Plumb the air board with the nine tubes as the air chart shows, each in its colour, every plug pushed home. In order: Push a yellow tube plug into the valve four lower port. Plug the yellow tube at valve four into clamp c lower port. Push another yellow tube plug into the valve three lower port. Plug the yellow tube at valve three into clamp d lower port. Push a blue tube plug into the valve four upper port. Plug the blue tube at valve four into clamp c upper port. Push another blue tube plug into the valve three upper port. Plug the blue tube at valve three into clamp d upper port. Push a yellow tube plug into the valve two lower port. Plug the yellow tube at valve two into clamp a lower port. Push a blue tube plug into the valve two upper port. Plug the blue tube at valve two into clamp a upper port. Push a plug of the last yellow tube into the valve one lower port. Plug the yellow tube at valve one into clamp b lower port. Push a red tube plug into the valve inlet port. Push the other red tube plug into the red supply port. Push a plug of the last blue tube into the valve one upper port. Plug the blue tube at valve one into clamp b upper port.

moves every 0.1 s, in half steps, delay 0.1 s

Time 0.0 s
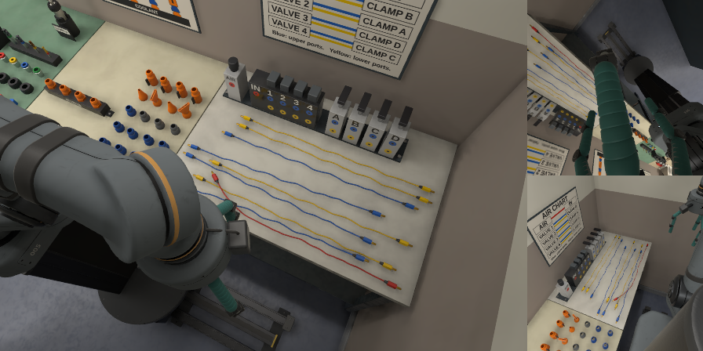C566 R473636274500600500457500410128e418563296

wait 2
R500502498
R502504496498498500500
R501506492496496500500
R503506490496496500500
R503508488496494502500e503500488
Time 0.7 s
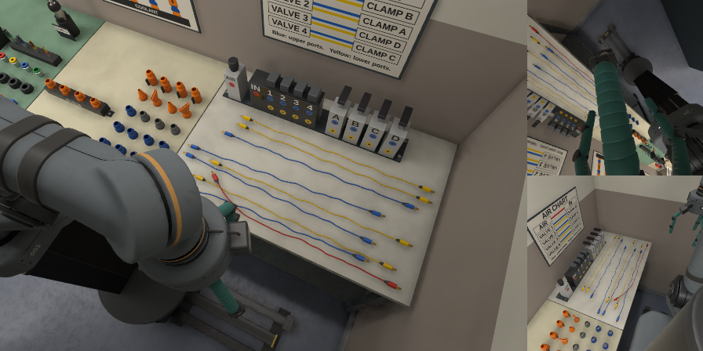C566 R473637273500600499458499409128e418563296

R505510486494492503500e501500484
R504512482494492501500e501500486
R504514480492490501500e501500486
R506516479492488501500e501500486
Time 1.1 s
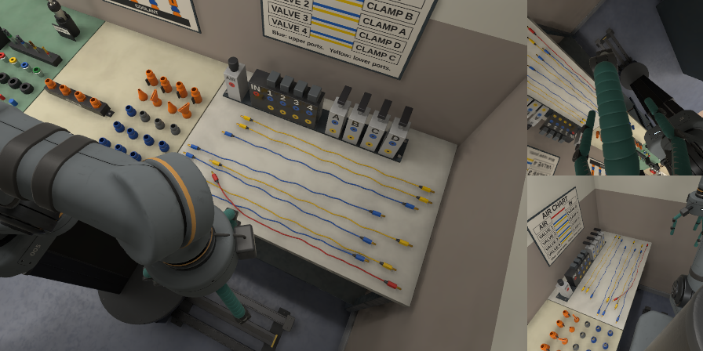C566 R474639270499600495463495407128e419563293

R508516477490486501500e501500484
R508516475490486501500e498500482
R506518475490484499500e496502482
R506520475490482499500e496502482
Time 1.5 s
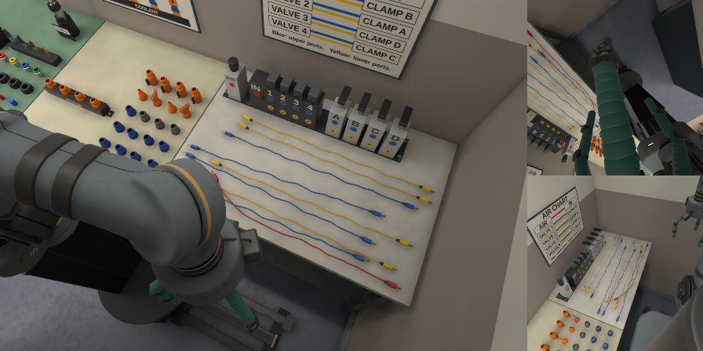C566 R476643265499599487472488405128e420563290

R508520475488482499500e496500480
R508520475488480499500e496500478
R508520477488478499500e492502479
R506522479490476499500e490502479
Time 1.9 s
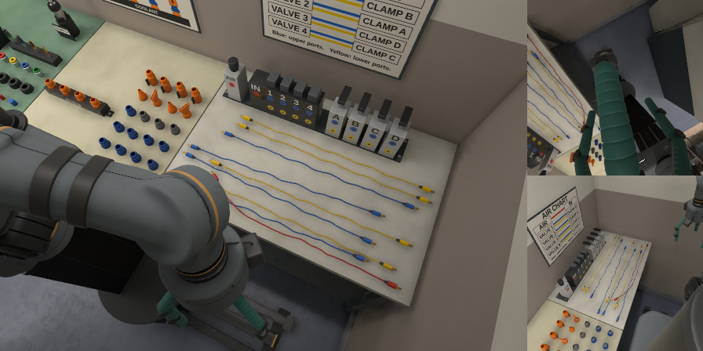C566 R477647260502598479486479403128e419564286

R507522483490474499500e488500479
R507522485490474497500e484500479
R505522490490474497500e480502482
R502522496490470497500e478502482
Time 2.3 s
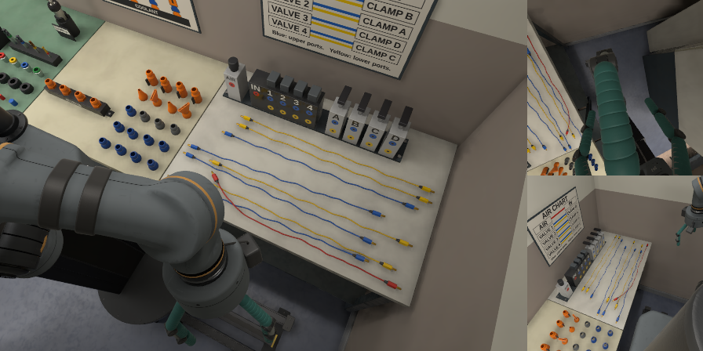C566 R479652256508595471504471404128e417564281

R500522502492470497500e474500482
R497524508494468497500e473500484
R495524514494468497500e471502486
R492524521494466495500e467502489
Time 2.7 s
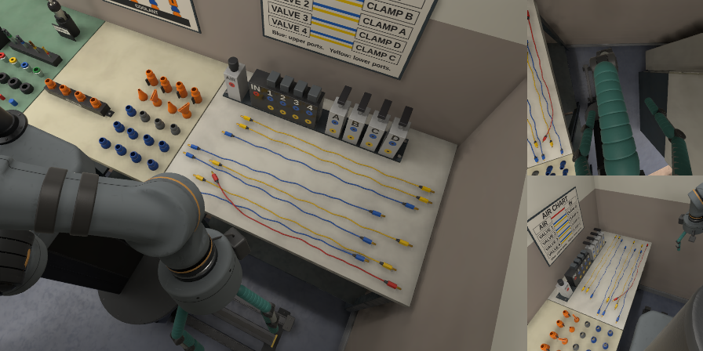C566 R479657256517593467524464410128e413565278

R486526527496466496500e465502491
R483526538498464496500e465502493
R489530557501464494500e468504499
R505538598509462487500e479506512
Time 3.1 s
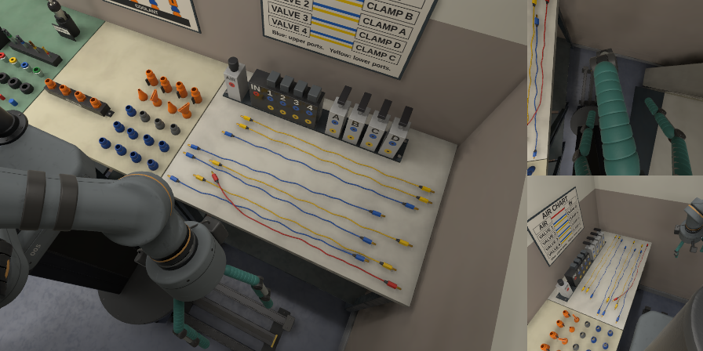C566 R476663262528591468545458421128e406565276

R530546658522462480500
R546548711538470479500
R543546741551478484500
R526538749557482491500
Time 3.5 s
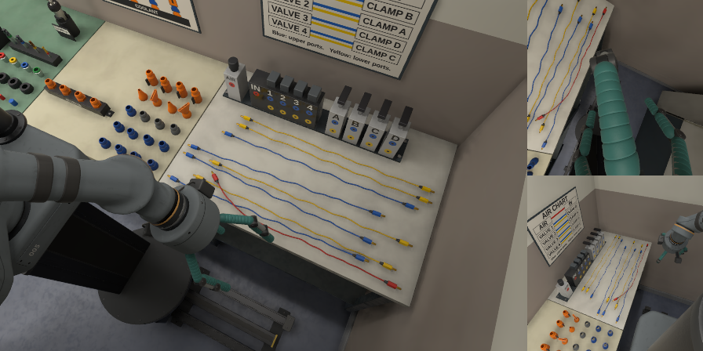C566 R480672294546589491559462429128e406568283

R499532745560486501500
R472526737561488509500
R451520725558488517500e549512582
R428518713554486525500e537524577
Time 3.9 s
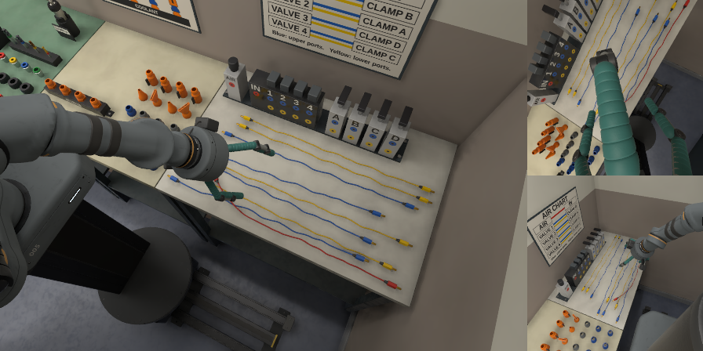C566 R480679345544584532566493425128e415573299

R397514702551486536500e531528582
R385506679545486538500e523528576
R381504655538486541500e516530573
R377500633532486543500
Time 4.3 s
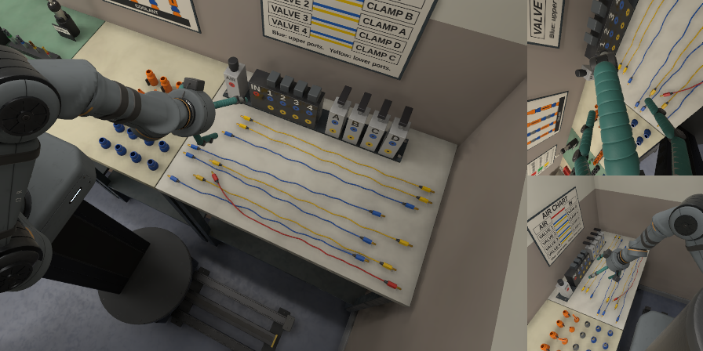C566 R459682387521575563569534436128e421578316

R373496613528486544500
R374492595522486544500
R376492577518484545500
R385492562514484541500
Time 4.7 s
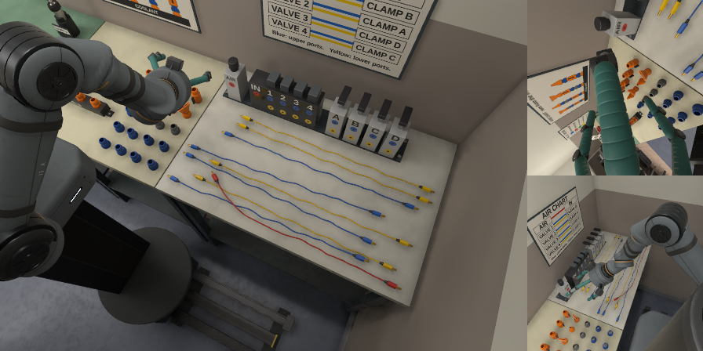C566 R431682411492564576558566451128e421583330

R396490549509486537500
R403488539505488536500
R414490528503488532500
R425492521502488528500
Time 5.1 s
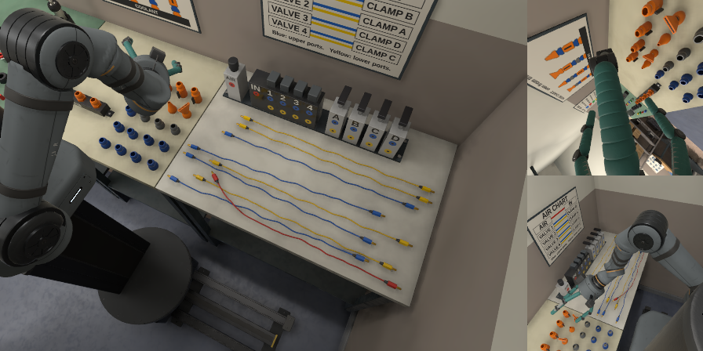C566 R407680422467553578541583461128e420587341

R439492515502490524500
R451494508502492518500
R462494505501494512500
R474496502499496508500
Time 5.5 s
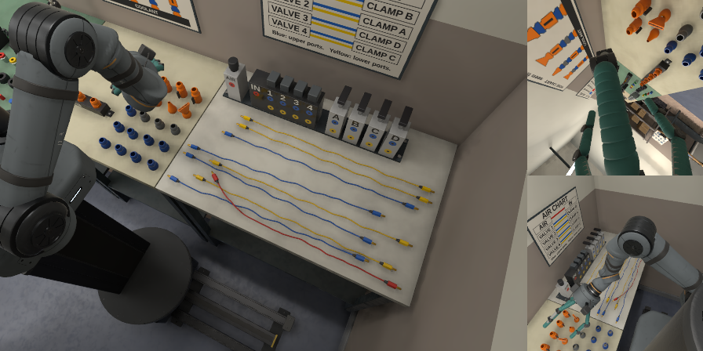C566 R393678425452546575528589464128e419590348

R488498501
R498500500500500502500
R500500500
hold
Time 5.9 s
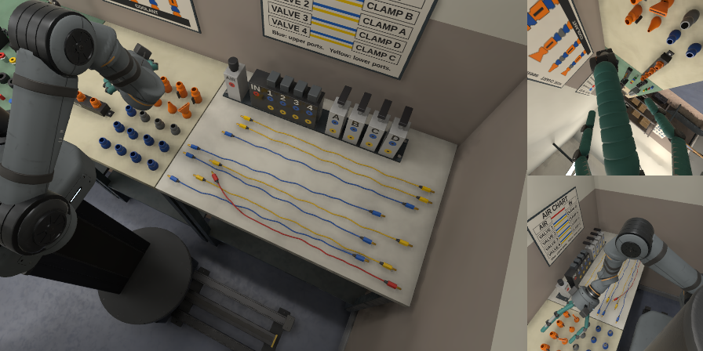C566 R390678425449544574525590464128e418590349

hold
B502500500
B508500500
R502500500 B517500500
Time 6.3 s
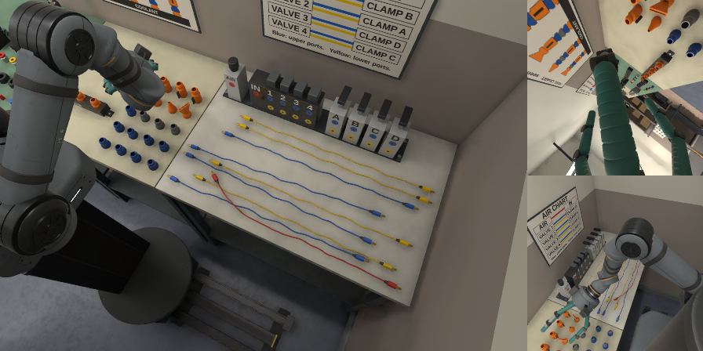C566 R390678425449544574525590464128e419591349

B528500500
B539500500
B548499500
B555499500
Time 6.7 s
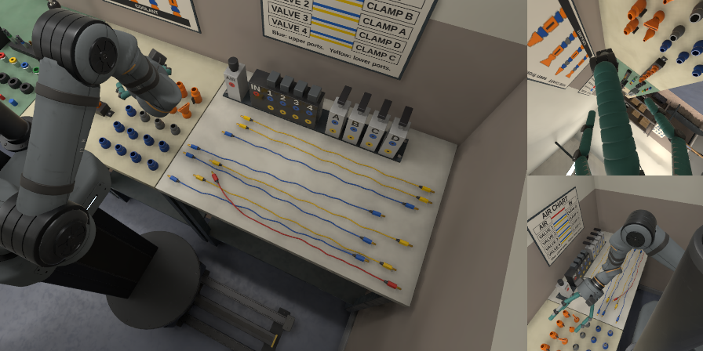C566 R402678419450544574525590464128e428591344

B560500500
B564500500
B566500500
B567500500
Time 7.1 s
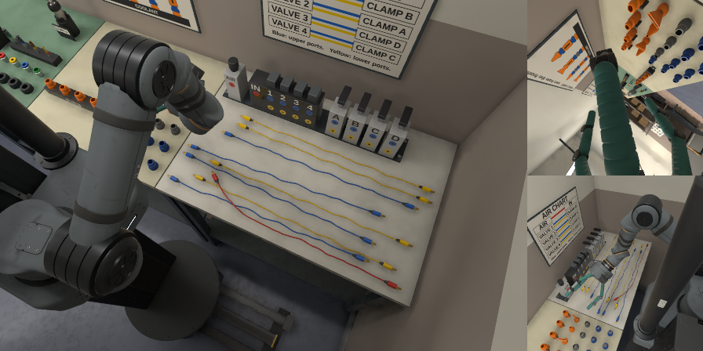C566 R426678407449544574525590464128e451591333

B567499499
B564499499
B559500500
B554500500
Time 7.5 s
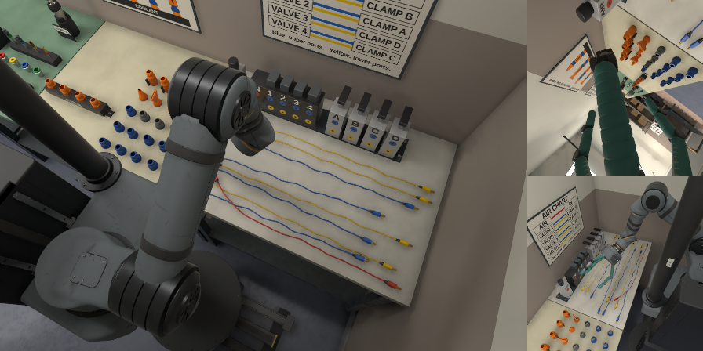C566 R452678394449544574525590464128e477591320

B546500500
B538500500
B528500500
B518500500
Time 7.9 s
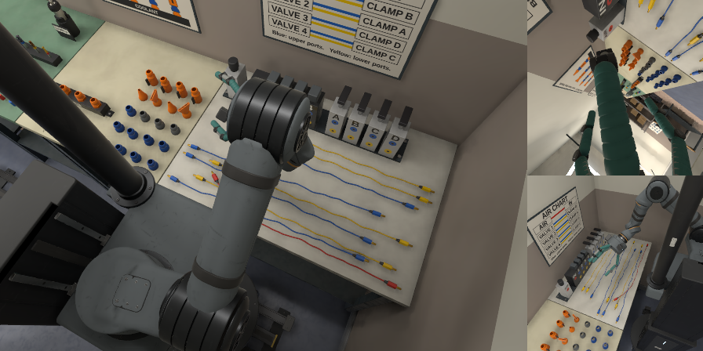C566 R469678385449544574525590464128e496591311

B508500500
hold
hold
hold
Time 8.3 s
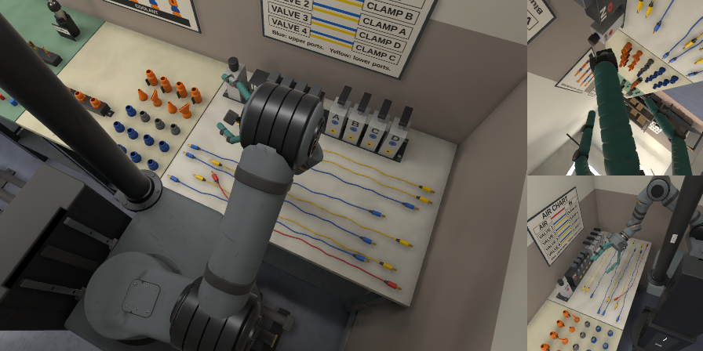C566 R472678384449544574525590464128e500591308

hold
hold
hold
hold
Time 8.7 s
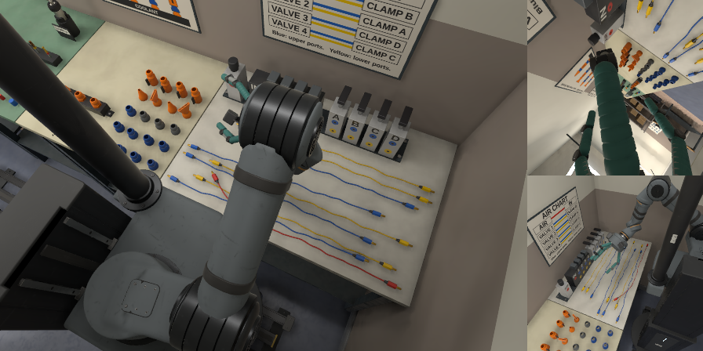C566 R472678384450544574525590464128e500591309

hold
R500510500e500508502
R500526500e500526500
R500540500e500540500
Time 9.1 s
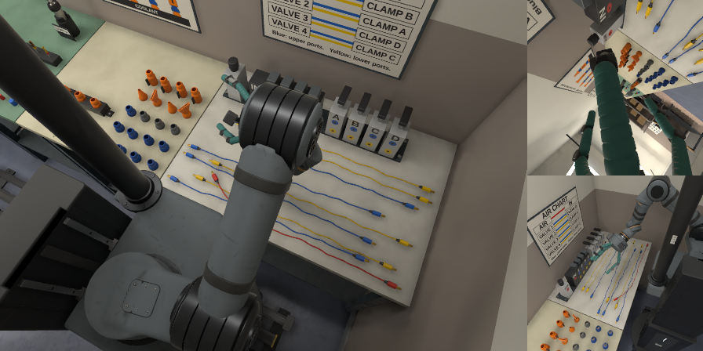C566 R472680384449544574525590464128e500591309

R500546500e500546502
R500548500e500546502
R500540500e498540498
R500526500e497528494
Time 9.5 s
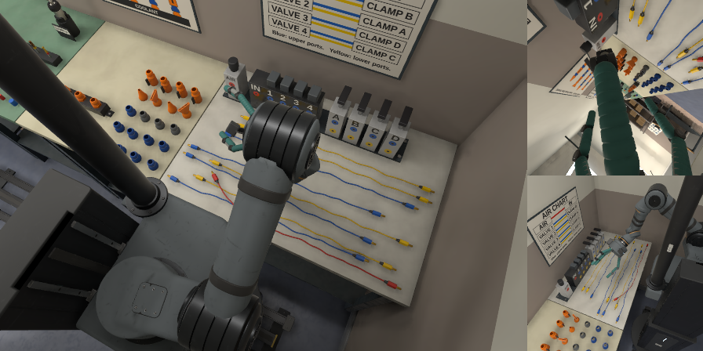C566 R472690384450544574525590464128e501601309

hold
hold
R500500500
hold
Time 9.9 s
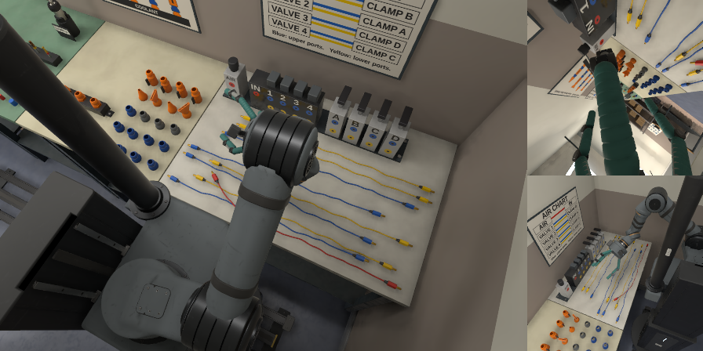C566 R472692384450544574525590464128e500604308

hold
R509516507500498500460
R517532517502496500460
R526542524502494502460
R530546525502494502460
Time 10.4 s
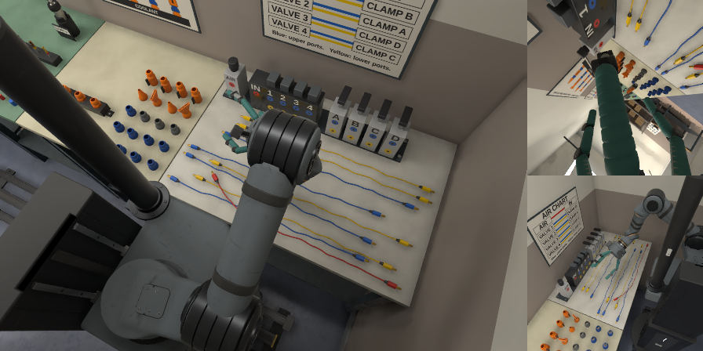C566 R473695386448544574525590465120e503608311

R530548523502494502460
R528550524502494502460
R530550525500494500460
R530550525500494500460
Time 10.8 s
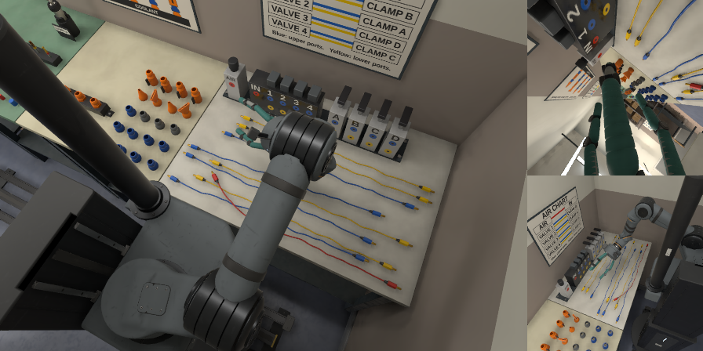C566 R479705391443541571525591467085e510621318

R530550525502494500460
R526550526502496502460
R520554524502496502500
R514556521
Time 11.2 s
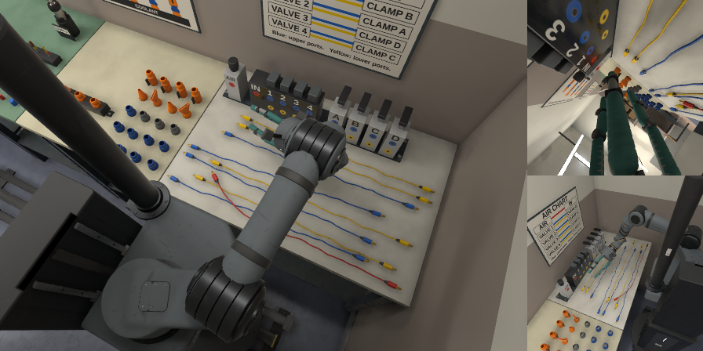C566 R486716397439540569526592470049e516634323

R506560518500498498500
R499558514500498498500
R495552510
R497542508
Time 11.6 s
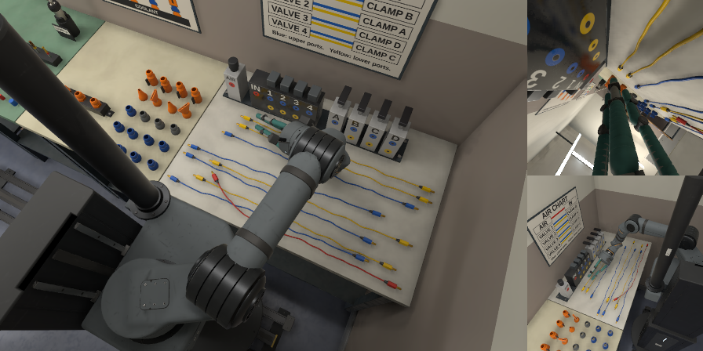C566 R487729401437539567527592471027e518648327

R496524504500502500500
hold
hold
hold
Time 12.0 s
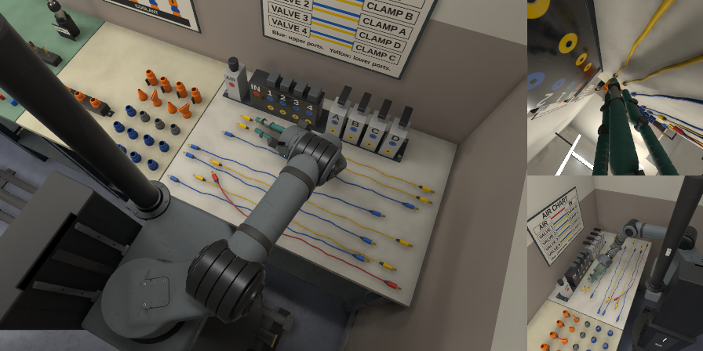C566 R486735402437539567526592471027e517654329

hold
hold
hold
R493500513
R484500525502498500500
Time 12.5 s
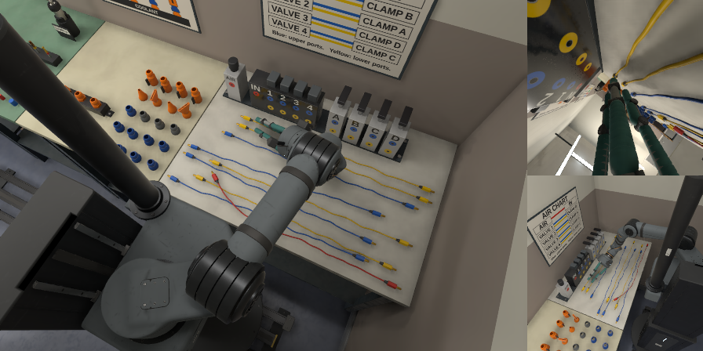C566 R486735402437539567527592471027e517654328

R473502538
R468504545
R465510539
R470518529e475522518
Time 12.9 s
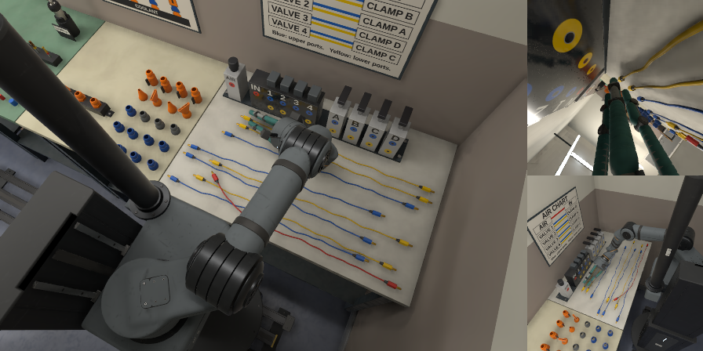C566 R480735411436539567527592472027e513656334

R477520516e481522508
R485518509
R494514505
R498510502500500500473
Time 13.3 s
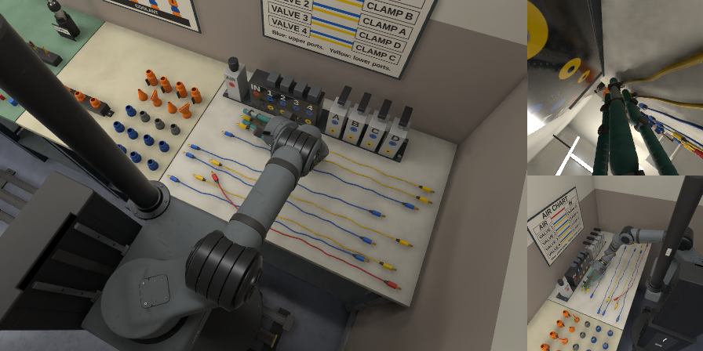C566 R475739414436539567527592472027e509660336

R500510500
R500510498
hold
hold
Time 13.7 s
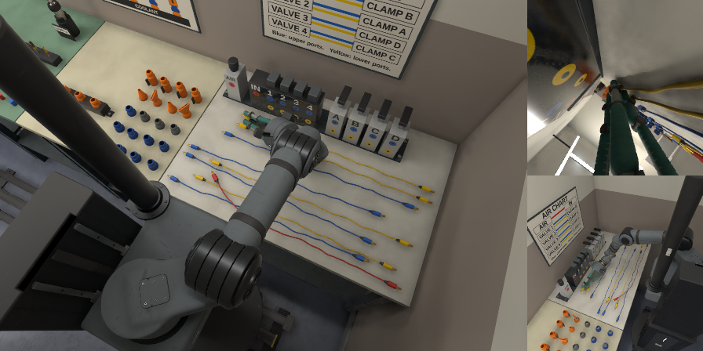C566 R475740414436538567527592473017e509662336

hold
hold
hold
hold
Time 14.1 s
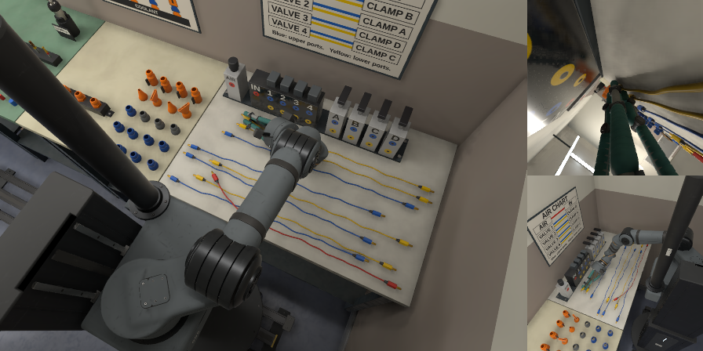C566 R475740414436538567526592473016e508662336

hold
hold
hold
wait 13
R504488498498504498500
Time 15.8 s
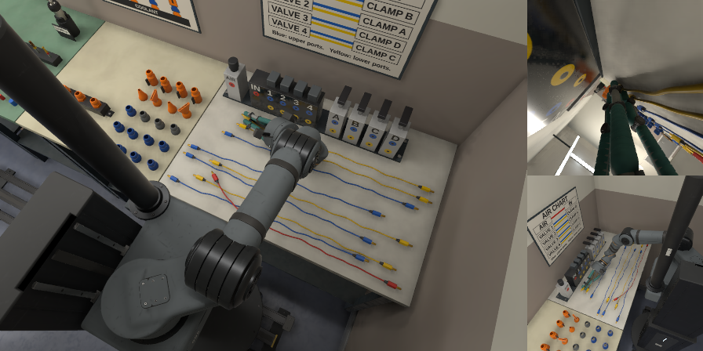C566 R475740414436538567526592473016e509662336

R505466494498508498500
R507442485500516500500
R506432473500522500500
R505442461500528500500
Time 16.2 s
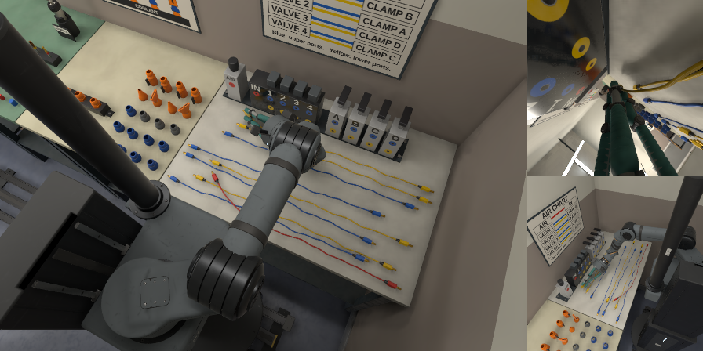C566 R477732412443540572525592469015e508652335

R502456456500532502500
R500464454500534502500
R502466454500534502500
R504470455500534502500e451464464
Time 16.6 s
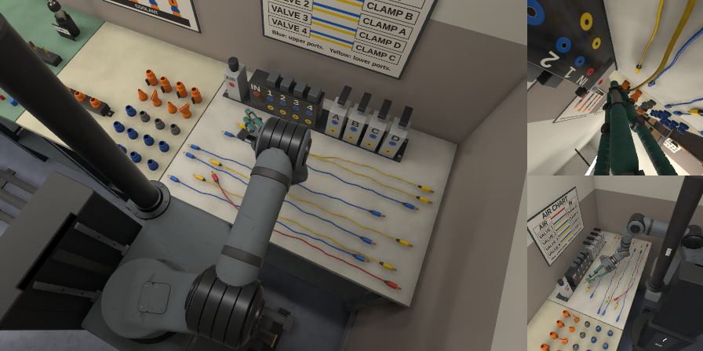C566 R478722402463540584516592463015e502636327

R511474463500534500500
R525478482500534500500
R541480505500534500500
R550486516500536500500
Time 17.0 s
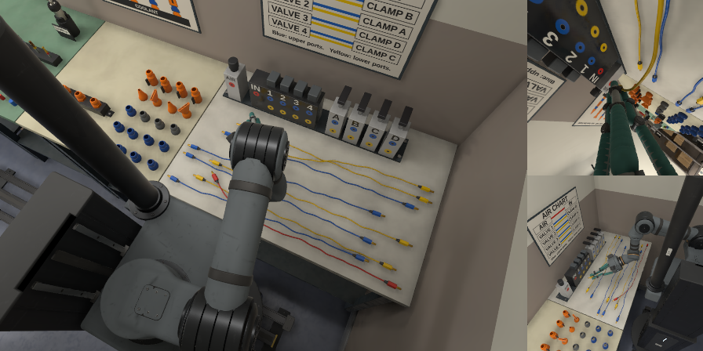C566 R482717395486541590506591460015e492629320

R556492515500538500500
R557500509500536500500
R560506503500536500500
R568518494500538500500
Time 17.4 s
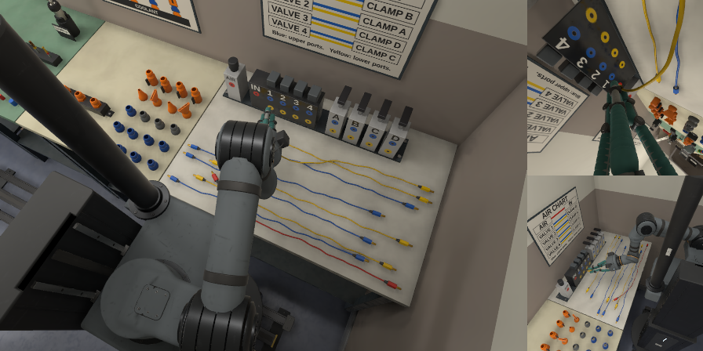C566 R494715398510541591495591459015e486627320

R571528486500538500500
R570534478500536500500
R568540474500534500500
R558548475500532498500
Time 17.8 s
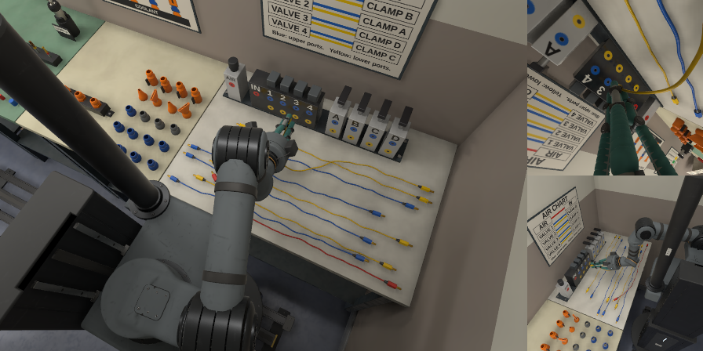C566 R509721395534541585484591462015e483632321

R545552482498528498500
R528546500498518500500
R515534513500510500500
R507518511
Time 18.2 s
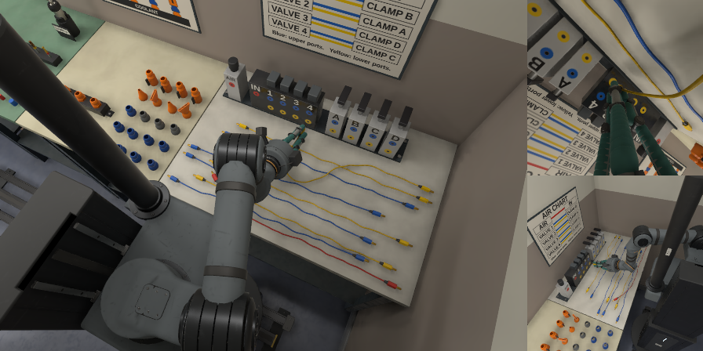C566 R518731392548542577478591464015e482641324

hold
R500500500
hold
hold
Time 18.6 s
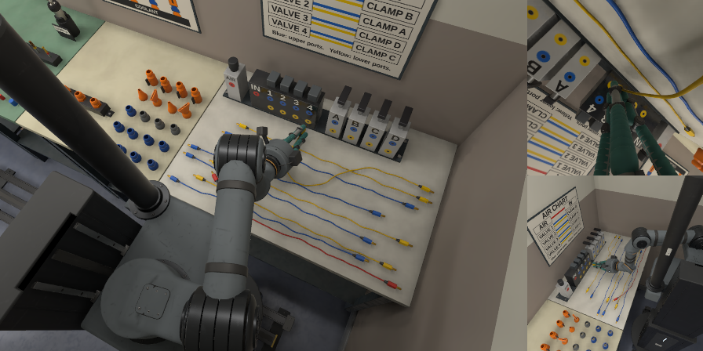C566 R518733393548541577478591465015e482644325

hold
hold
hold
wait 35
R504498504502496500500e512502503
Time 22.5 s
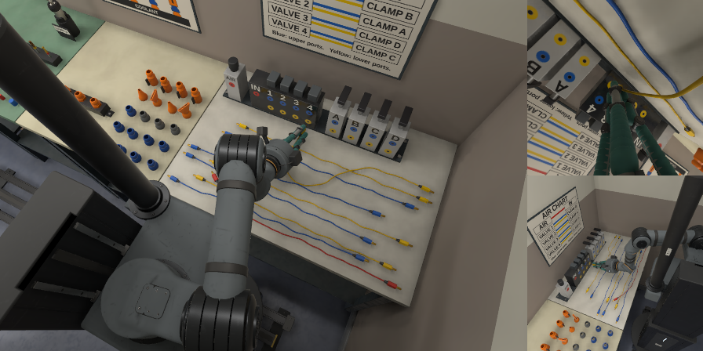C566 R518733393548541577478591465015e482644325

R509498507502492500500
R509500511502490500500
R507500509
R505498510
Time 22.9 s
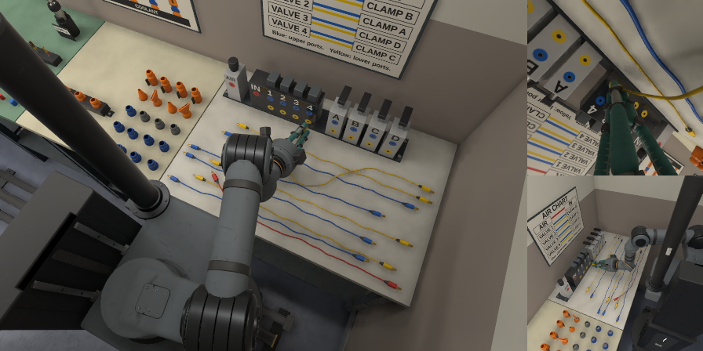C566 R519732395545540580480592465015e485645325

R505500512500498500500
R505500514
R507500513
R509498515
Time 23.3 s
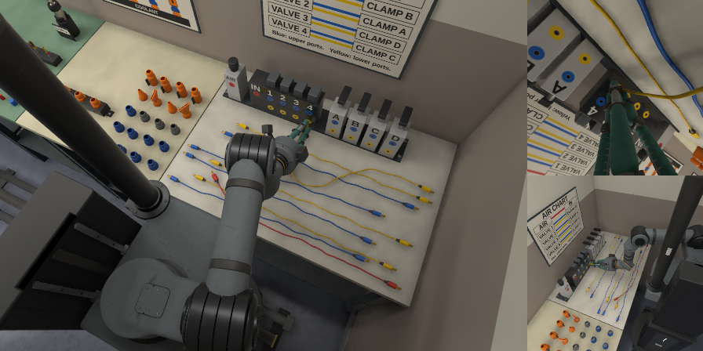C566 R520732398544540581481592465015e487645325

R510498517
R510498517
R512498519
R512498519
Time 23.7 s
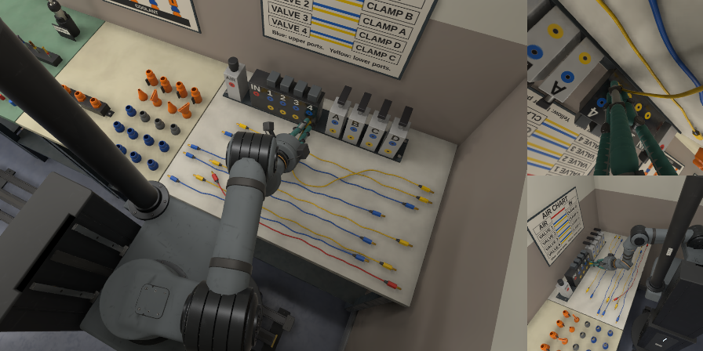C566 R521732399543541580480591464015e488645326

R509498515
R507498509
R502500504
R500500498
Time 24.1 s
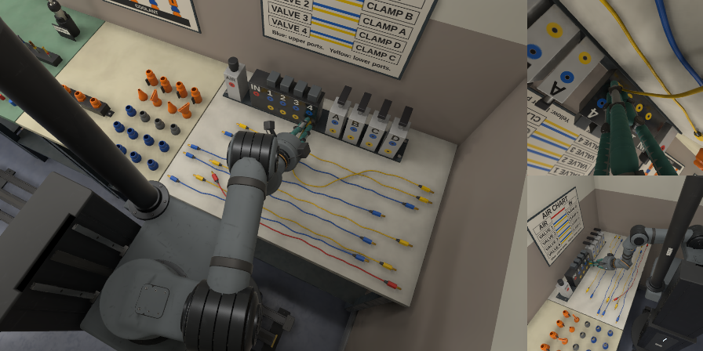C566 R522732400543541580480591464015e488645327

R497500494
hold
hold
hold
hold
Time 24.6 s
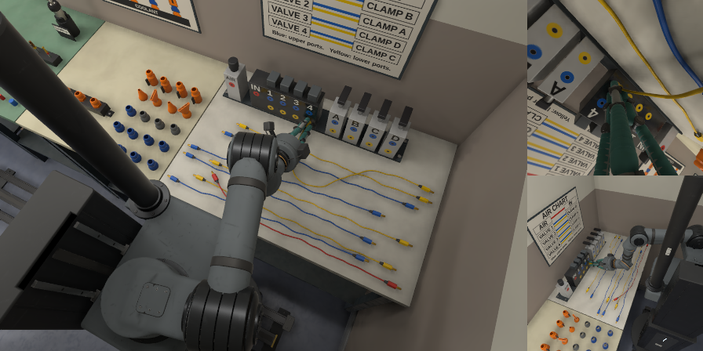C566 R521732400544540581481592465015e487645326

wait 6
R500500496500502500514
R500500498500502500512
R500500500500500500500
hold
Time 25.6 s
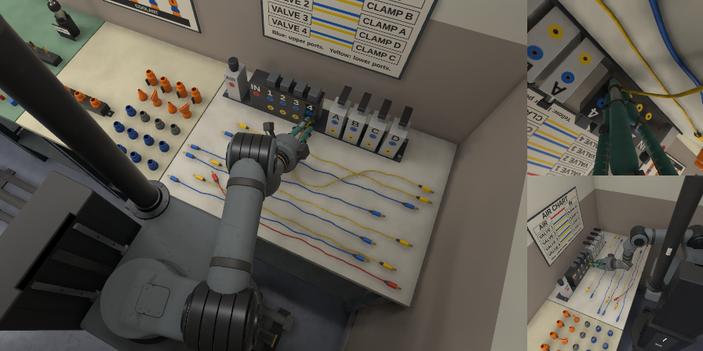C566 R521732399544540580480592465027e487646326

hold
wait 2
R495484492500502500500
R492468481500506500500
R503456462500514500500
